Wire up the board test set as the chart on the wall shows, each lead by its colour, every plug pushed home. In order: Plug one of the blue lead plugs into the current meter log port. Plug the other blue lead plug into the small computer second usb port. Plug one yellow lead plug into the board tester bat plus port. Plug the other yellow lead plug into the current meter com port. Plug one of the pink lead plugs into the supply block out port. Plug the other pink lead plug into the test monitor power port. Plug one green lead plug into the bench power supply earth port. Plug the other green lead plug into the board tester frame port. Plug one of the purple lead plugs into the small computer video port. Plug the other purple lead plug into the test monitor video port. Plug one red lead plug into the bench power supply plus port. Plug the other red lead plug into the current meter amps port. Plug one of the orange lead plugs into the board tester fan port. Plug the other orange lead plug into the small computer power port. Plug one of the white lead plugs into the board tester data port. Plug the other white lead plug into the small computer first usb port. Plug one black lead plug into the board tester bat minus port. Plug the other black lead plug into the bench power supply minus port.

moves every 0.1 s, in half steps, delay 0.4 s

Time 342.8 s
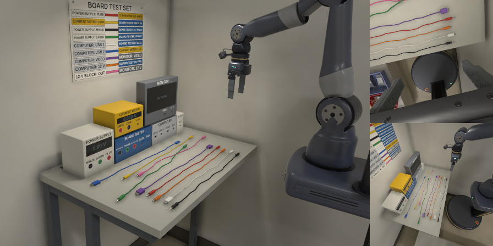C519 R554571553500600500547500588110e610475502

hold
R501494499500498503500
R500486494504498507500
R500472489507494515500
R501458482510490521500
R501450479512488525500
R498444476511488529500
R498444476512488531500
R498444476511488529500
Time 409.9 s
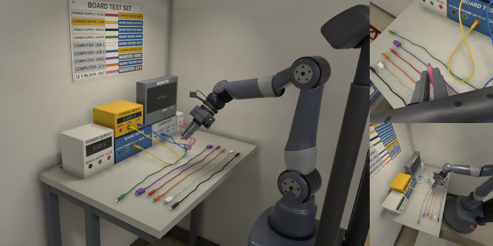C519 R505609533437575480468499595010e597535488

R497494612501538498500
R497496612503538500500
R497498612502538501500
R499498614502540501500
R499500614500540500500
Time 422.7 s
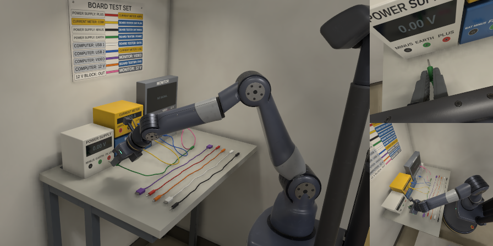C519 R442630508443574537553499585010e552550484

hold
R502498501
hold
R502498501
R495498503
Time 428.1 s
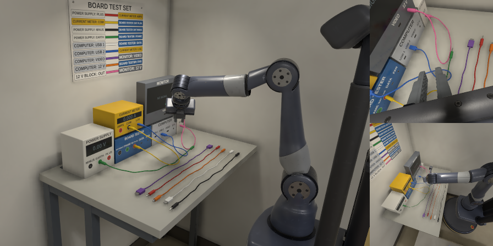C519 R501602562501574567600500499018e577539493

R520590519500528500500
R515580513500524500500
R511562512500514500500
R508546509500506500500
R505528504
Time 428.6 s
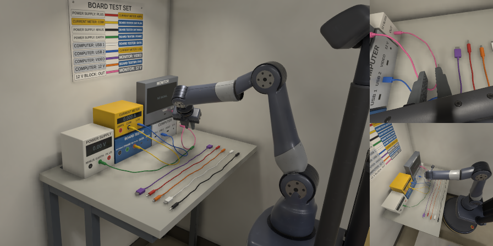C519 R514621580523574563594500465018e566545504

hold
hold
hold
R503500500
R502502501500500500497
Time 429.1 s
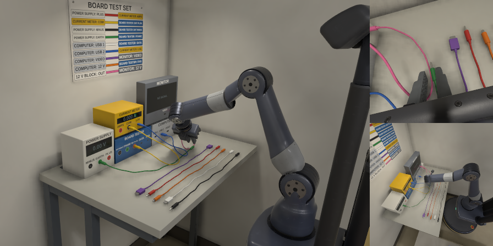C519 R516634582530574561590500457018e561549508

R506512505
R508522509
R508526506499500502500
R503524503
R503514500
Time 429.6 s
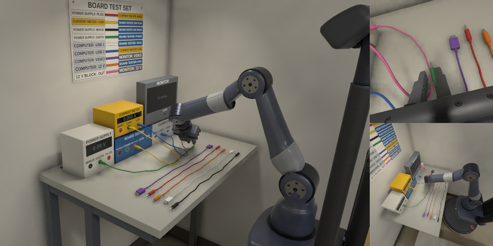C519 R516635582529574561590500457015e561549508

R503504500
R508500496
R512500495
R515502494
R512504495
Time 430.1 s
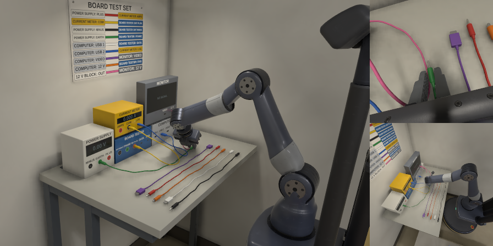C519 R517640583529574560590500457015e559550510

R508504496
hold
hold
R503504500498500499485
hold
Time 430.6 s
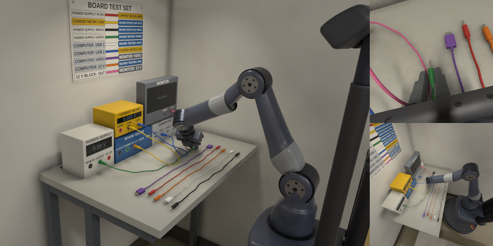C519 R520641582529574560590500457015e561549509

hold
hold
hold
hold
R503486497
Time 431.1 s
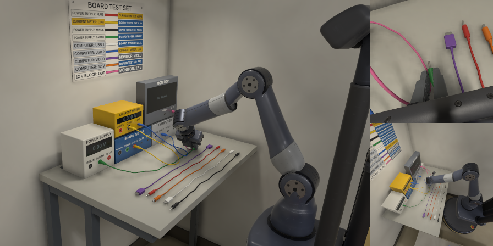C519 R520641582529574560590500457010e561549509

R505468491
R505444473500488500500
R505430450500474500500
R507424433500468500500
R506422427500466500500
R501424428500464500500
R491432430498464499500
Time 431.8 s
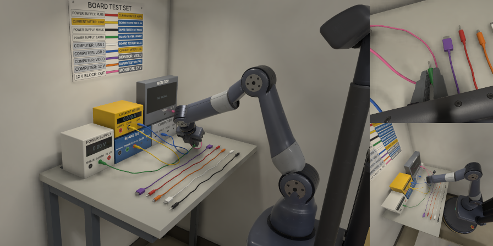C519 R520632578525574562593500462010e569543503

R473442433498462499500
R452452439500462500500
R430466450500464500500
R413478454499464502500
R402486458499462502500
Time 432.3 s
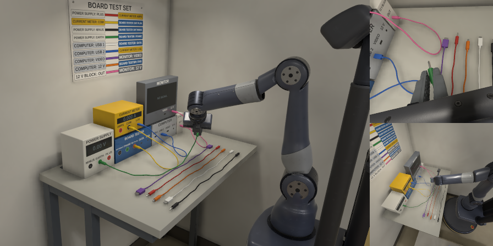C519 R520614561506574567600499491010e586537490

R398488460500462500500
R394490459500462500500
R396490460500462500500
R401494462499462502500
R410504467500464503500
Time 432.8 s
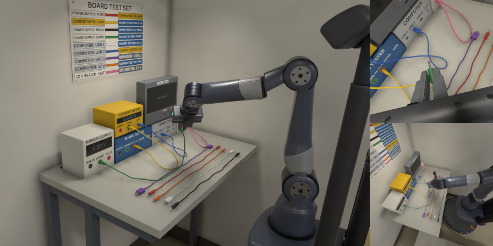C519 R497605545481574564595499530010e585537487

R424524473500462503500
R440544481499462502500
R462570492499464502500
R482590500500464500500
R490588509500470500500
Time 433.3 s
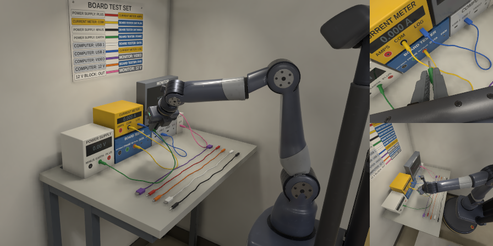C519 R472604536462574555582499558010e575539488

R489566519499478502500
R486544530500488500500
R484530538500496500500
R483516536
R487510531
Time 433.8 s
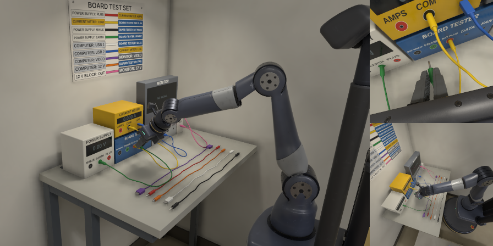C519 R461625535446574539557499582010e565543493

R493504518
hold
hold
hold
R493498505
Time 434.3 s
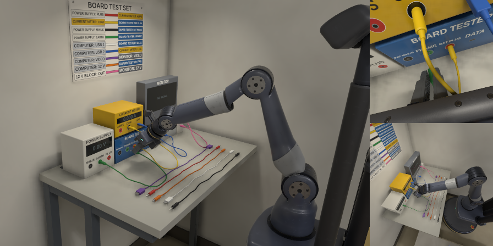C519 R457631543444575536554499584010e560547497

R487496510
R483498512502498501500
R483498512
R483498512500500503500
R483498512
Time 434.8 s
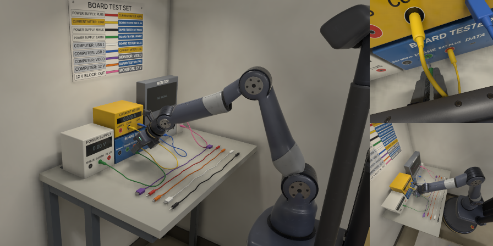C519 R455631544444575536554499584010e558548498

R478498513502500504500
R478498513
hold
hold
R496496502502500501500
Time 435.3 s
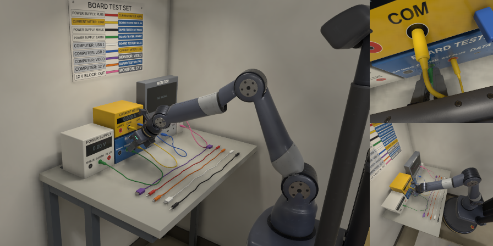C519 R452631547444574536553499585010e555550500

R504496498500500500500
R505496497
hold
hold
R504496498498500499510
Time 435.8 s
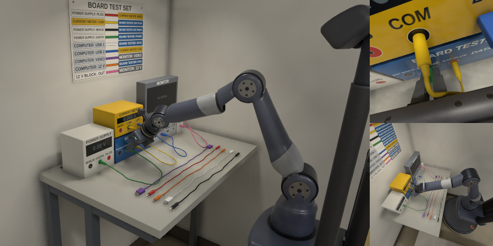C519 R451631547444574537553499585010e555550500

R504496498498500499508
hold
hold
hold
hold
hold
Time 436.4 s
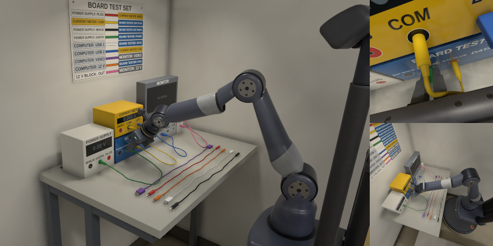C519 R451631547444574536553499585010e555550500

hold
R508494494
R518486481
R534468469500502500500
R554450457500506500500
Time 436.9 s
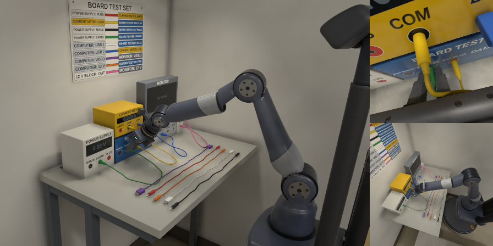C519 R451631547444574536553499585018e555550500

R567434454500516500503
R572426464500528500500
R576422477500536500503
R580428491500540500500
R580440507500540500500
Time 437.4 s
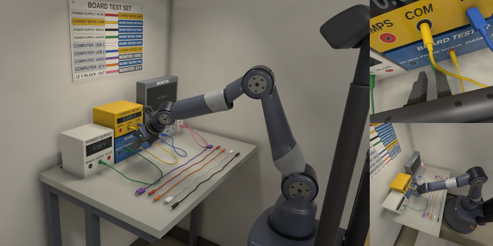C519 R460623539445574538556499583018e567543493

R578454526500540500500
R577470546500540500503
R578484562498540499500
R578492572500538497500
R578496578501538498500
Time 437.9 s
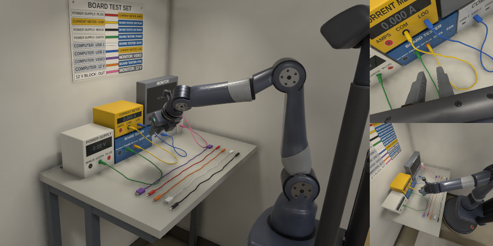C519 R480605536460574554580500560022e583537487

R578498581500540500500
R580498582500540500500
R577500580500538500500
R580500582500538500500
R575504578501538498500
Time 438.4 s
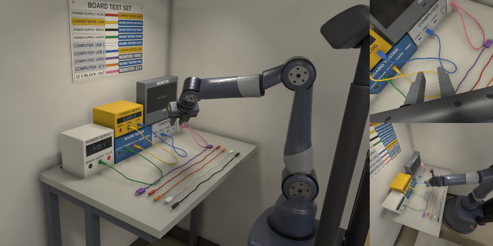C519 R499602551480574564595499531025e588536488

R567512569501538498500
R561530561501538498500
R553548552502538501500
R545570540502538501500
R534588525500538500500
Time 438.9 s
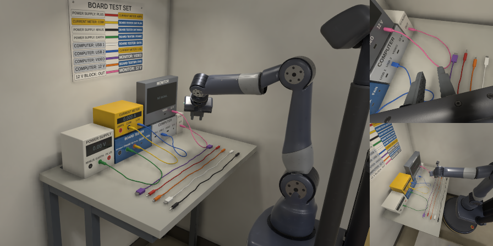C519 R520602573504574567600500495025e588536492

R524592518501534498500
R518582513501528498500
R514562509500518500500
R508544506
R505530504
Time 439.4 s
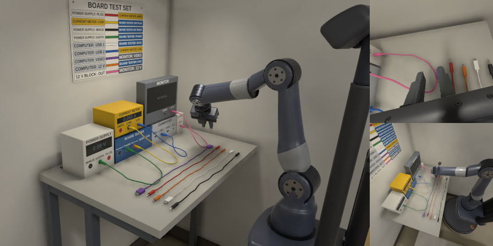C519 R534620586529574561590500457025e575542504

hold
hold
hold
hold
hold
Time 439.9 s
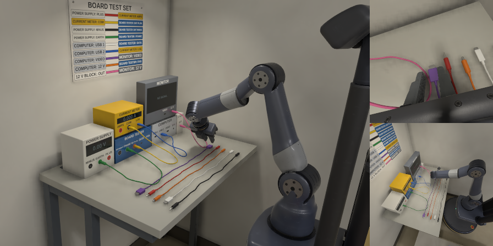C519 R537634588536574557585500447025e570545509

R500500500
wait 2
R500498500
hold
R502500501
R509504510
R516508521500502500500
R523514532
R525518536497502500500
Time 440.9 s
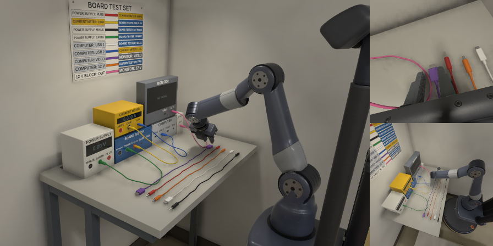C519 R536634588536574557585500447025e570545509

R519522527
R508522509500500500500
R498516493
R492510485
R488504480
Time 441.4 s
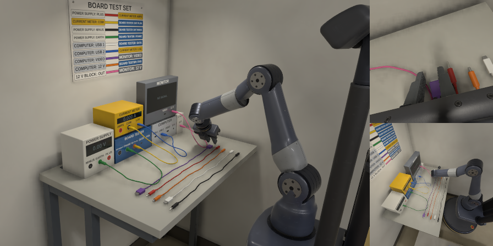C519 R541638595537575556584499446025e570546513

R488502477
R488502477
R490502478
R495502488
R499502494
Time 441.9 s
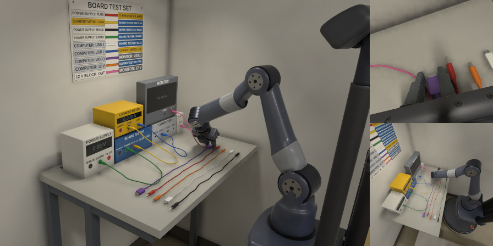C519 R539641593536574556584499446025e568547514

hold
R501502498500500500475
R501502498
R501502498497500500500
R501500498
hold
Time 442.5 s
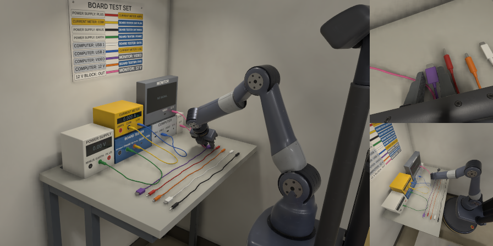C519 R537641590536574557584500446025e567547512

hold
R501484498
R500466500500498500500
R496448502500486500500
R490438502500476500500
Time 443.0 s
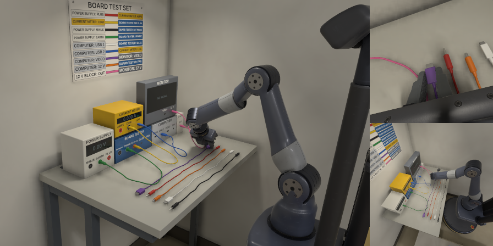C519 R537641590536574556584499446019e567547513

R487434503500468500500
R485432506500464500500
R485432506500464500500
R483434504502464501500
R483438502502464501500
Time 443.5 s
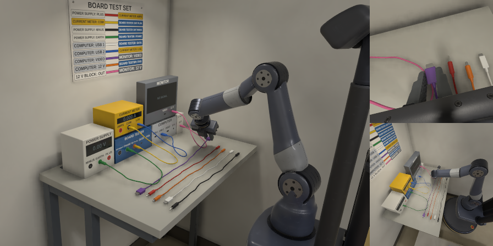C519 R535628590527575561592499461019e575542506

R482444503500464500500
R478446505500462500500
R472450505500462500500
R456460505500462500500
R441476505500464500500
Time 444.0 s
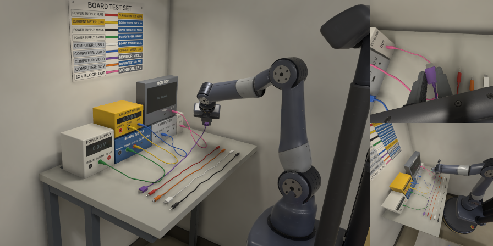C519 R531611591505574567600499494019e586538498

R434488507500464500500
R433498509499464502500
R437514510499464502500
R443528509500462500500
R457536508500462500500
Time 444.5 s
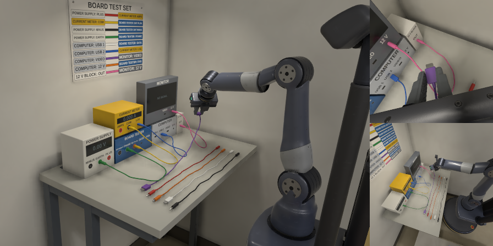C519 R518602593482575564596499528019e587537498

R472542508500462500500
R484550507500464500500
R488558508500464500500
R488564508500462500500
R487564510500464500500
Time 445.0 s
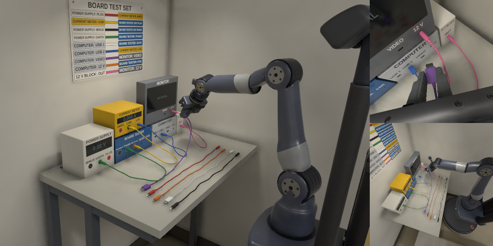C519 R504608595464575555583499556019e582540504

R485552511502470501500
R483540514502478501500
R481528523500488500500
R477522528
R478516529
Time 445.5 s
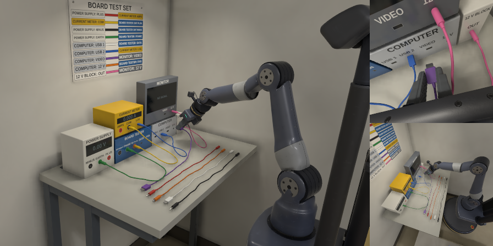C519 R500626598447575539558499582019e577544515

R481512526
R490504515
hold
hold
hold
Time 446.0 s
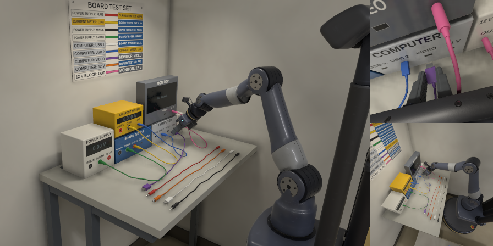C519 R494632605445575536553499584019e572550524

R493498502500498503500
R484498507502498504500
R481500510
R481498510503500503500
R480500512
R478500513
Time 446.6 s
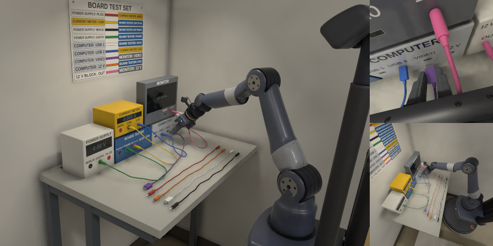C519 R493632606444575536553499585019e571551525

R481500510500500503500
R486500507
R496500502502500501500
R503500497
R504500495500500500500
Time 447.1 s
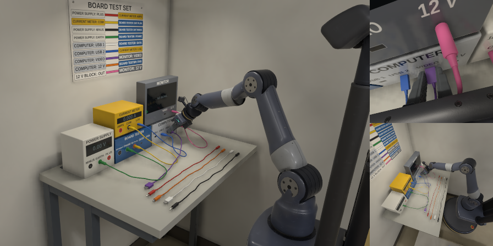C519 R489632608443574536553499585019e569553526

hold
R503498497
hold
hold
R503498497498500499510
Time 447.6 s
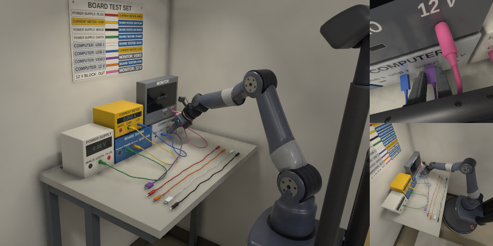C519 R489632608443573537553499585019e569553526

R503498497498500499508
hold
hold
R506494492
R517486483
R533470467500496500500
